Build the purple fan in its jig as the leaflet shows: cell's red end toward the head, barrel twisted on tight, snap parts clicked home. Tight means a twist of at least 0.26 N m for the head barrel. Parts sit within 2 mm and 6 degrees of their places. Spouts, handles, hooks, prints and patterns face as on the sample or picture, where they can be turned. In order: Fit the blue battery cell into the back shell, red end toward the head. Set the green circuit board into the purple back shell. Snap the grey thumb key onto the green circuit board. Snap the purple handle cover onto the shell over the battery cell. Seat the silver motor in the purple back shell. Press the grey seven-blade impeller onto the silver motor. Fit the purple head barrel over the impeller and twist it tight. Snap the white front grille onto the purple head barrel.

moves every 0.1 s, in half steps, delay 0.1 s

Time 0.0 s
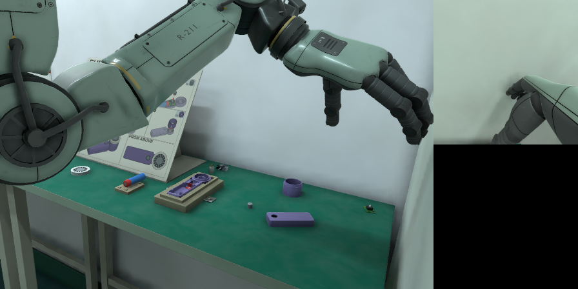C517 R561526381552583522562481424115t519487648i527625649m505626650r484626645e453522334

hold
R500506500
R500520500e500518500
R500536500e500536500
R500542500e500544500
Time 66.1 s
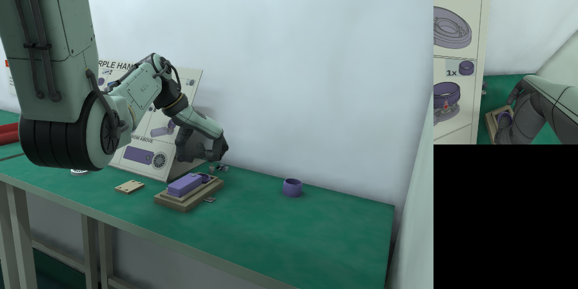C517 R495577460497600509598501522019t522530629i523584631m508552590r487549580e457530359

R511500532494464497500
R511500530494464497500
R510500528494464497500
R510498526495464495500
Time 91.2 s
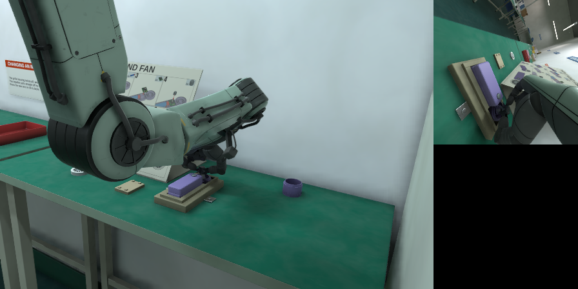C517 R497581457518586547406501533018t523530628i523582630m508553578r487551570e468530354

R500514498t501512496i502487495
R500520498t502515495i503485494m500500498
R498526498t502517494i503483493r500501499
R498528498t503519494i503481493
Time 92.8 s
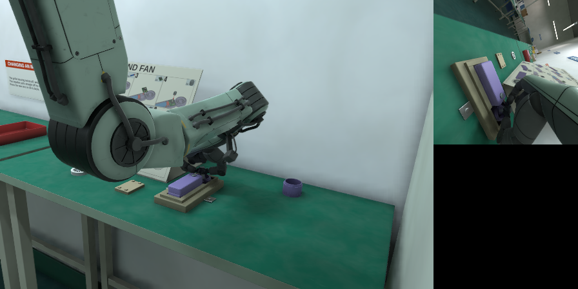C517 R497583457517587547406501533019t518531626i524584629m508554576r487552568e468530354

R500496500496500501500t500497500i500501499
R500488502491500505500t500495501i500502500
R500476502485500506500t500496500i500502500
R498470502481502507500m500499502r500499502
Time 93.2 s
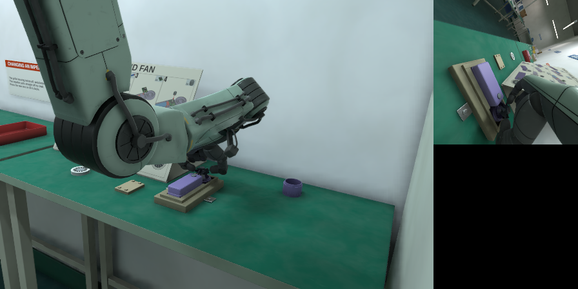C517 R497581457516589542406501533024t518527627i523585629m508554576r487552568e469529356

R498476500483500507500t502499501i499501501m500499506r500498506
R500484500489500506500t503499502i499501501m500500507r500497508
R500492500i499501501m500500507r500498508
Rt502499501m500500507r500499505
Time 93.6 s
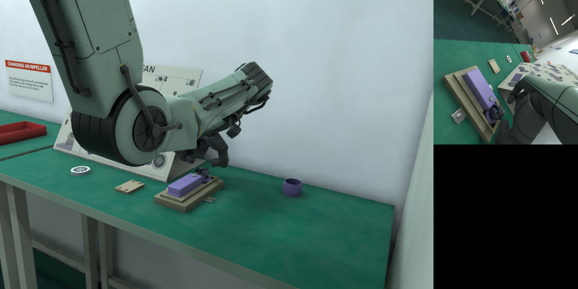C517 R496577457512594533406500534026t521525628i522587630m508554582r487549575e472527361

Rm500499506r500500503
R500500500i500501500
R500500500498500500500t500502500i500499500r500500501
R500500502496504501500t500505500i500496500m500500501
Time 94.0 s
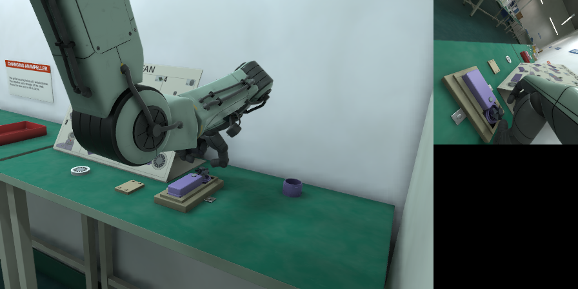C517 R496577456512594532406500533026t522525629i522587630m508553589r487549579e472527362

R500500502493512503500
R500500500491518505500t500504500i500496500
R500502500489520506500i500496500
R502502500487522506500t500502500i500496500
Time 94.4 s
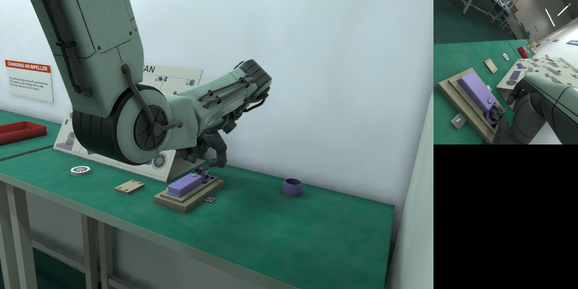C517 R496577456512596526410500543019t522530629i523582630m508553590r487549579e472527362

R502500500487524506500t500502500i500496500
R502500502489524508500t500503500i500496500
R502500500489524508500t500503500i500496500
R502500500489524508500t500503500i500496500
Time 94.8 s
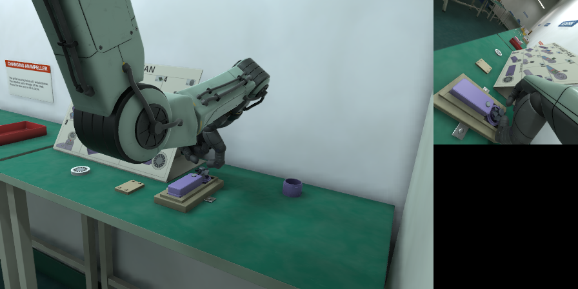C517 R497577456510599514419500558013t522533629i523577630m508553590r487549579e472527363

R500500500490524509500t500503500i500496500
R500502500490524511500t500503500i500496500
R502502500490522511500t500503500i501495500
R502502500492518509500t500503500i501495500
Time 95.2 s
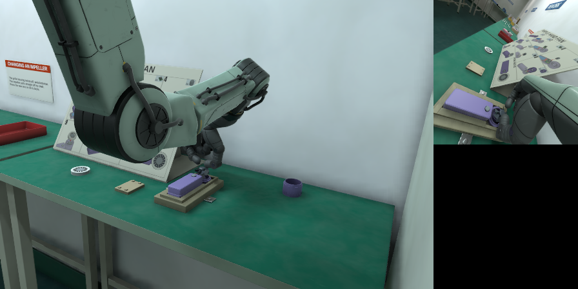C517 R496578456504600504431500572007t522537629i524572630m508553590r487549579e472527363

R500502500495514507500t500503500i501495500
R500502500495510503500t500503500i500495500
Rt500504500i500495501
R500504500t500504500i500496500
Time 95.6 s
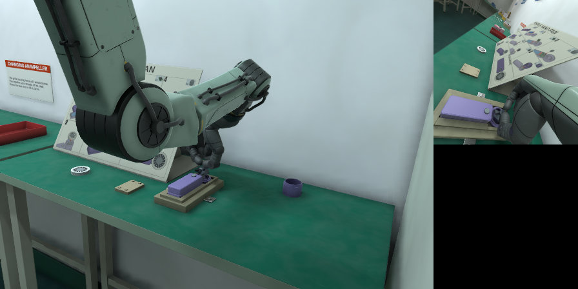C517 R497578455500600500438500579000t522540629i525566631m508553590r487549579e472527363

R500510500t500505500
R500514498t500505500
R500518498t500505500
R500524498t500504500
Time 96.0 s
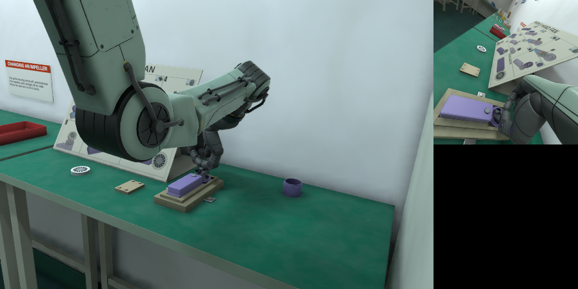C517 R497579456500600500438500579000t522546629i525563630m508553590r487549579e472527363

R500530498t500504500i500499501
R500534498
R498538498
R498538498
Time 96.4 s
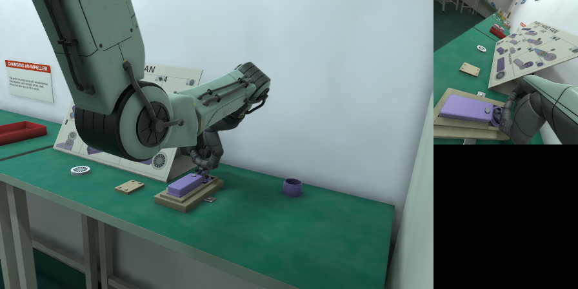C517 R497579456500600501438500579000t522547627i525563628m508553590r487549579e473527364

hold
Rt500502502i499503503
Rt501501500i500499501m500500499
Rt502510495i502491496m500500497r500500497
Rt503517490i503484491m500499496r500500496
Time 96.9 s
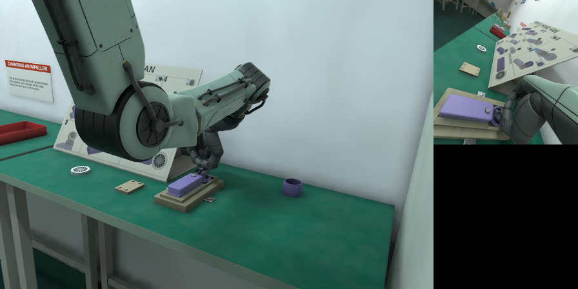C517 R497579456500600501438500579000t522548626i526563628m508553589r487549579e473527364

R499534496t503519490i502482490m500500496
Rm500500496r500500497
R499530496t504518491i502484491m500500497r500500497
R500520498t502509497i500493497m500499500r500500499
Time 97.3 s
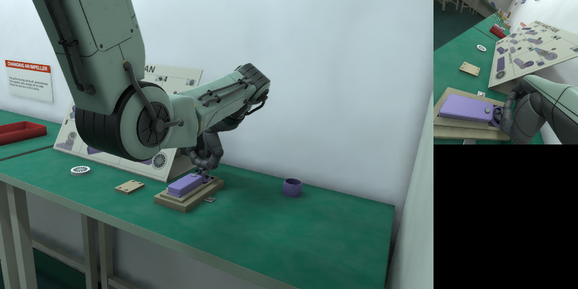C517 R497580456500600501438500579000t522549625i527562626m508553584r487549575e473527364

R500506500t501491504i498512504m500500504r500500503
R502496500t500475505i496523505m500500506r500500506
R506486499t500473505i497524505m500501504
R525480496t499477503i497518502m500500503
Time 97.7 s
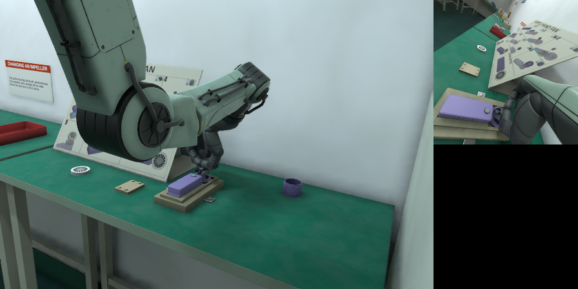C517 R497579456500600500438500578003t522541627i524573630m508552587r487548577e473527364

R549474498t500492500i499508500
R575480498500502500500t500499500
R596486497t500502500
R602492496500502500500
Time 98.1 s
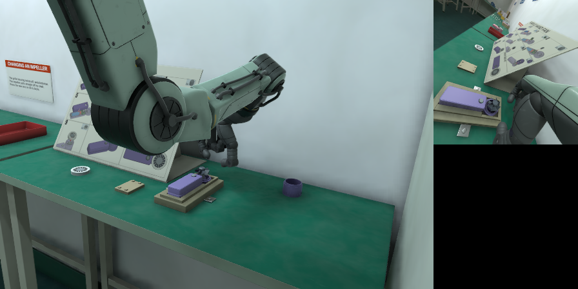C517 R507574456500600500438500579032t522520630i522590631m508552590r487549579e478525367

R604494497500502500500
R602500495
R602506496
R596512497500502498500
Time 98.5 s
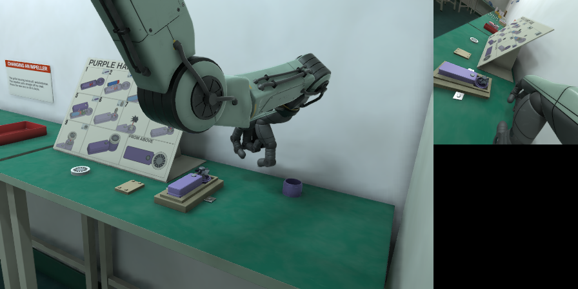C517 R530573455500600500439500580030t522522630i522590631m508552590r487549579e492517373

R592514497
R580516495500502498500
R567516497
R543518497
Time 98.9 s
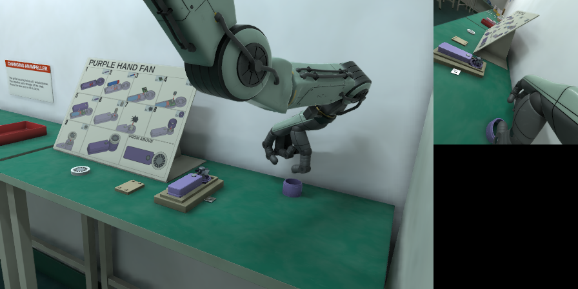C517 R550577454499600500440500580030t522522630i522590631m508552590r487549579e507506379

R519518497
R502516498
hold
hold
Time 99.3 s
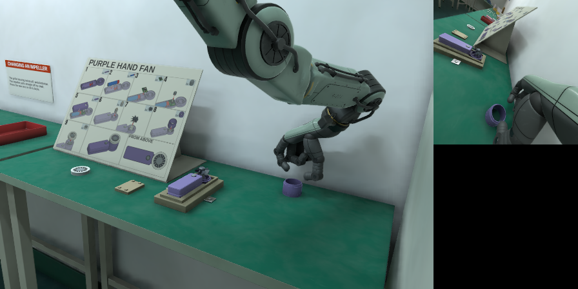C517 R556580454500600500440500580030t522522630i522590631m508552590r487549579e513501381

R498500500
hold
hold
R498506500
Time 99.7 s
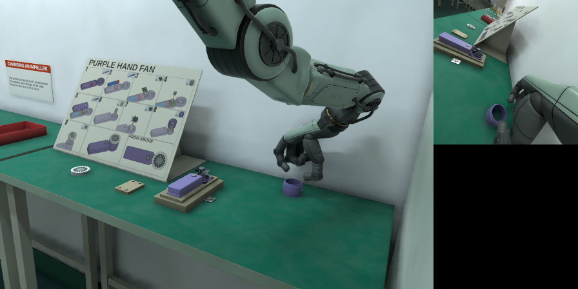C517 R555580454500600500440500580030t522522630i522590631m508552590r487549579e512501381

R496514497
R494520497
R494522497
R496520497
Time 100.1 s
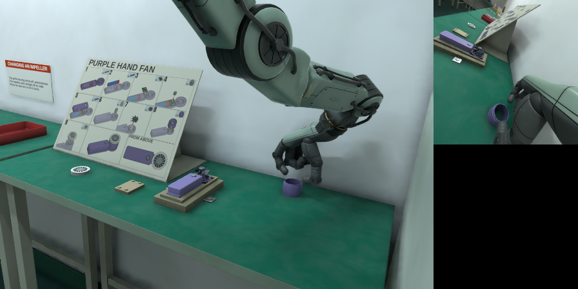C517 R555583453500600500440500580030t522522630i522590631m508552590r487549579e512501381

R496514497
R498508498500502500500
hold
hold
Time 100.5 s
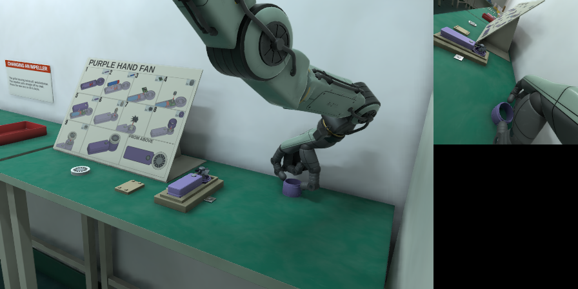C517 R554586453500600500441500581030t522522630i522590631m508552590r487549579e512501381

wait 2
Rt501503498i501497499
R500502502t501505498i501495499
hold
R500500500t500503500i500495500
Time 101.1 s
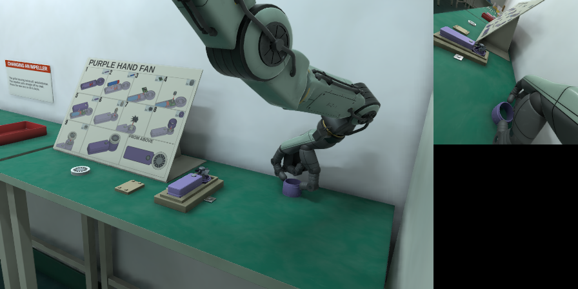C517 R554587453500600500441500581026t522525629i522588631m508552590r487549579e512501381

Rt500501500i500498499m500500499
Rt500503499i500497498m500500497r500500498
Rm500500496r500500497
Rt500504499i500496499m500500496r500500496
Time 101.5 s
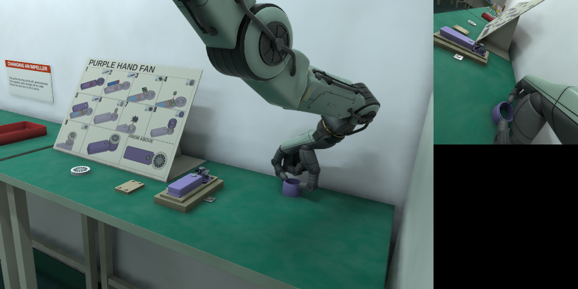C517 R554587453500600500441500581024t522526629i522586630m508552589r487549579e512501381

Rm500500497
Rm500500498r500501498
R500498500
R500490500
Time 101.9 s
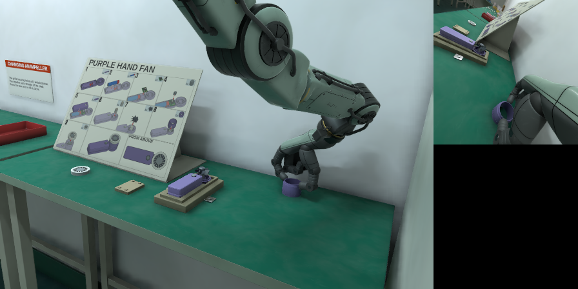C517 R554587453500600500441500581024t522526629i522586630m508552584r487549575e512501381

R496480501500498500500
R480468501500494500500
R457462501500488500500
R431462503500480500500
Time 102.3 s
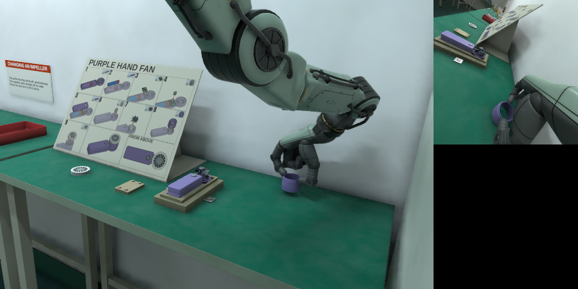C517 R552582453500600500439500580024t522526629i522586630m508552584r487550574e510504380

R412462504498474502500
R400466504498470502500
R398468505500470502500
R396474505500470502500
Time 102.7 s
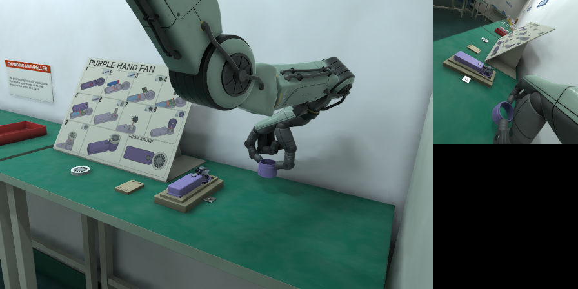C517 R535574453501600500426500567024t522526629i522586630m508552584r487550574e498512377

R394478505500470502500
R394486505498470502500
R400492506498470502500
R414496504500474502500
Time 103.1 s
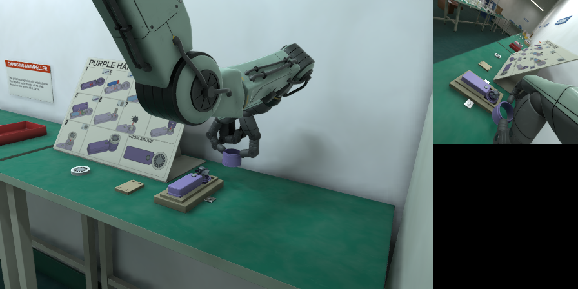C517 R512569454501600500413501549024t522526629i522586630m508552584r487550574e487518377

R433502503500480502500
R459510501500486502500
R484514501500492502500
R496512499
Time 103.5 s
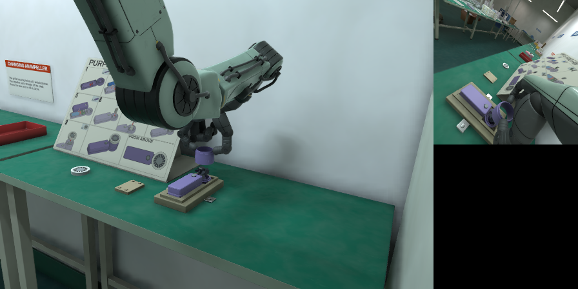C517 R497569455501600500406501535024t522526629i522586630m508552584r487550574e481519377

hold
R500500500
hold
hold
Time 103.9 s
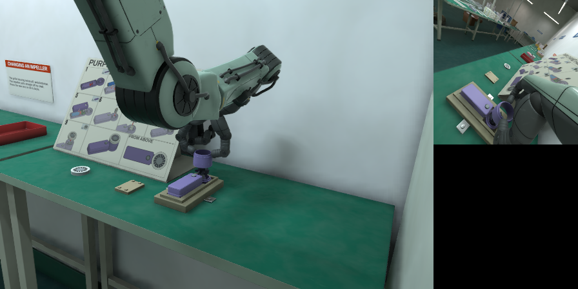C517 R496571455500600500406500533024t522526629i522586630m508552584r487550574e481519378

hold
R500508500
R500516500
R498520500
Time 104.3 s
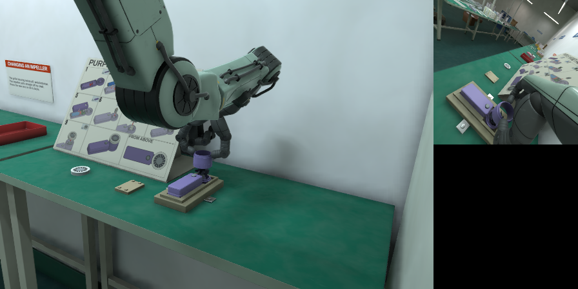C517 R496572455500600500406500533024t522526629i522586630m508552584r487550574e481519378

R500520500
R500522500
R500520498
R500518498
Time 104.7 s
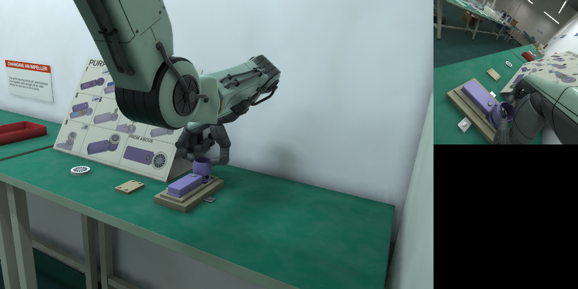C517 R496577455500600500406500533024t522526629i522586630m508552584r487550574e481519378

R500516498
hold
R498502500
hold
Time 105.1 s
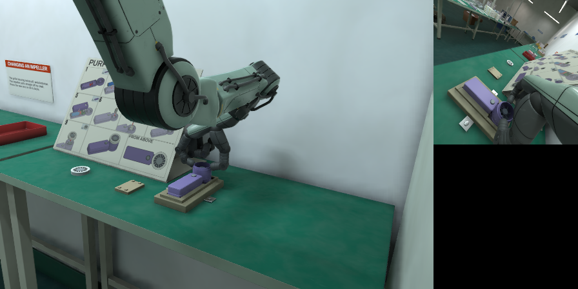C517 R496579455500600500406500533024t522526629i522586630m508552584r487550574e481520377

hold
hold
R500500500500510500500i501496500
R500500500500524500500r500499501
R502500498500546500500m500500501
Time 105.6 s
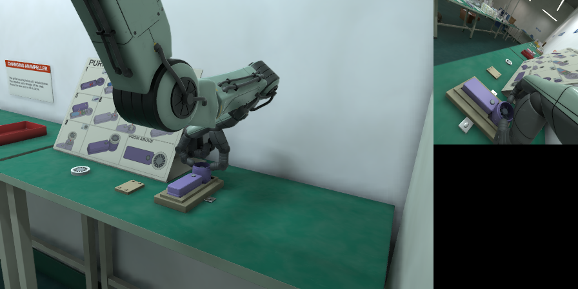C517 R496579455500600500408500539024t522526629i523586631m508552584r487550574e480520376

R502502498502566500500i500496499
R501502496502578500500r500500501
R501502496500582500500
R500502498500578500500
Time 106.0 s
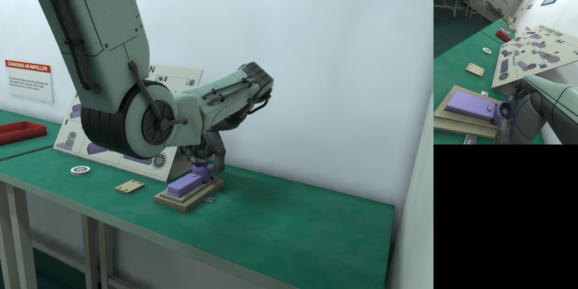C517 R496579454500600500438500578024t521527629i522586631m508552585r487549576e474526365

R500502498500574498500
R500502498500570498500
R500500498502564498500
R500502498502562498500
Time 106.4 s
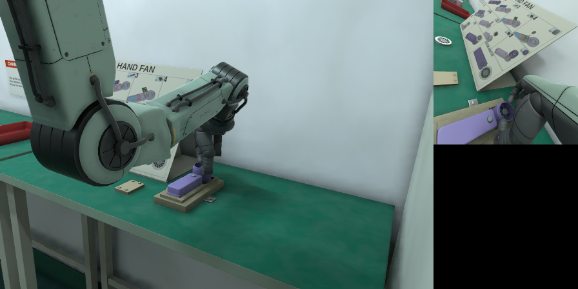C517 R497579454499600499488501599024t522526629i522586631m508552585r487549576e464531352

R500502498500560498500
R498500498500556500500
R498502498500556500500
R498502500500556498500
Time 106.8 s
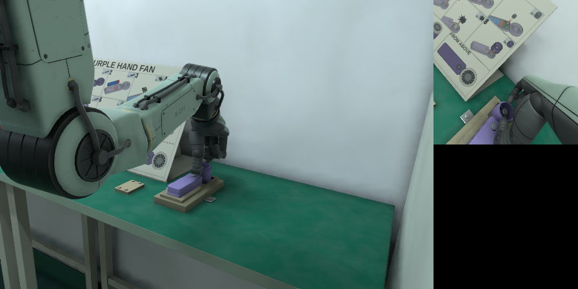C517 R496579454499600500532500595024t522527629i522586631m508552585r487549576e459532345

R498502498500556498500t502504499
R498502498500556500500
R498502500498558500500
R498502500498560500500t501505498i501495498r500500499
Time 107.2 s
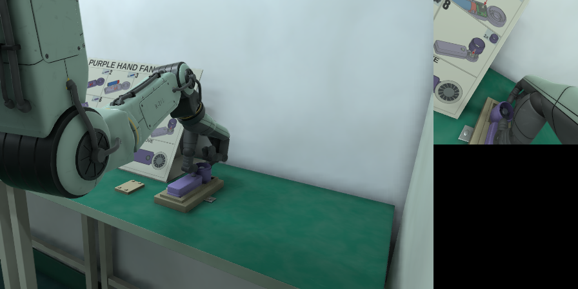C517 R496579453500600500569500573024t522527629i522586631m508552585r487549576e457532345

R498502500500564500500
R498502500500568500500t501507498i501493498m500500499
R498502502498570500500
R498502502498572502500
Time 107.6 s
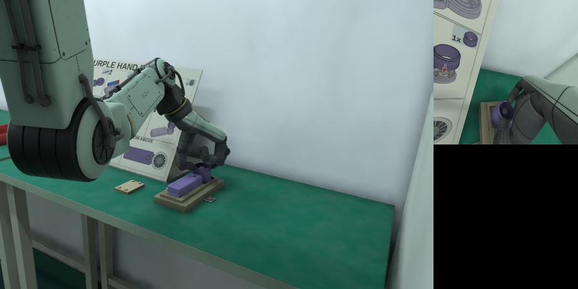C517 R496580453500600501595500531024t523527628i523586630m508552584r487549575e457531353

R498500502500572502500t501508498i501491498r500501499
R498500502498556500500
R498500502498536500500t501510497i501490497m500500499
R498502500498518502500
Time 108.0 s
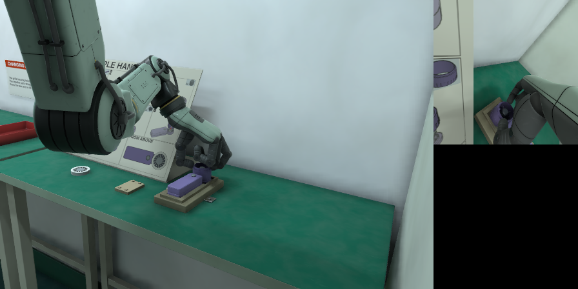C517 R496580453501600500599499485023t522527629i522586631m508552584r487550574e457527367

hold
Rt502512496i502489496m500501499r500500499
hold
Rt501510497i501490497m500500499
R500500500t500504499i500496499m500499500
Rt500499500i499500500m500499501r500500501
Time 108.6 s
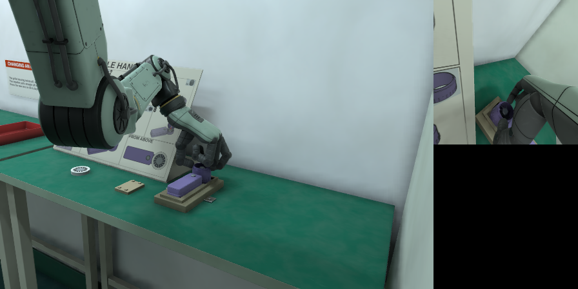C517 R495580453500600500598500480024t523527629i522586631m508553582r487550573e457526370

R500498500i500501500
R500496500500498500500t500499500i500501500
R502496498500490500500t500498500i500502500
R502498498500478500500t500497500i500503500m500500502r500499502
R502500500502458500500m500500504r500499503
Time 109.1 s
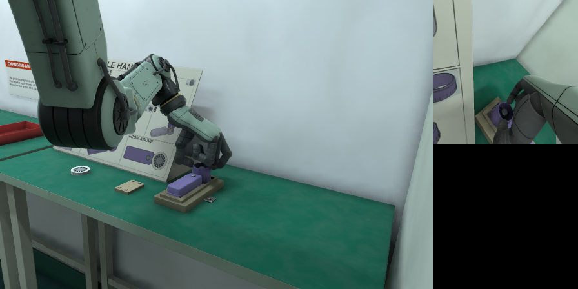C517 R496579453500600499599500483026t522525629i522587631m508552583r487550574e457527369

R502500500502440500500m500500505r500499504
R502498498500430500500
R502498500500426500500m500501502r500500502
R502500500502428498500
